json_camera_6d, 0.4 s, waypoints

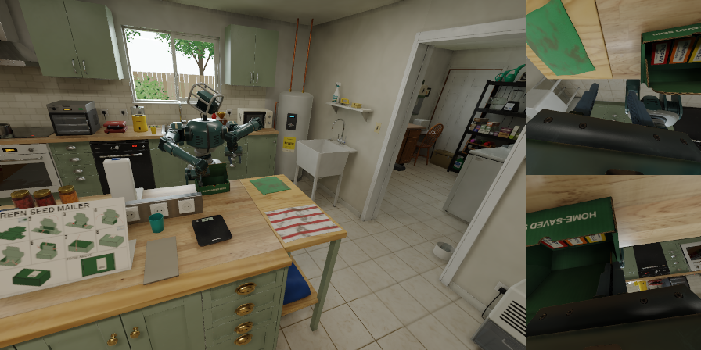R -425 21 1454, -34 35 87, -89 18 -42, 2. L -187 -91 1503, 5 67 74, -100 4 3, 52. Base. Camera 770, 6 -91 -42
{"right": {"position": [-0.425, 0.021, 1.454], "rotation": [0.302, 0.919, -0.252, -0.892, 0.179, -0.416], "gripper": 0.002}, "left": {"position": [-0.187, -0.091, 1.503], "rotation": [0.010, 0.742, -0.670, -0.999, 0.038, 0.027], "gripper": 0.052}, "base": [0.000, 0.000, 0.000]}

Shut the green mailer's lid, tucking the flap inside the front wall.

{"right": {"position": [-0.425, 0.021, 1.454], "rotation": [0.306, 0.918, -0.253, -0.892, 0.184, -0.414], "gripper": 0.000}, "left": {"position": [-0.260, -0.114, 1.508], "rotation": [-0.481, 0.470, -0.740, -0.807, 0.091, 0.583], "gripper": 0.108}, "base": [0.000, 0.000, 0.000]}
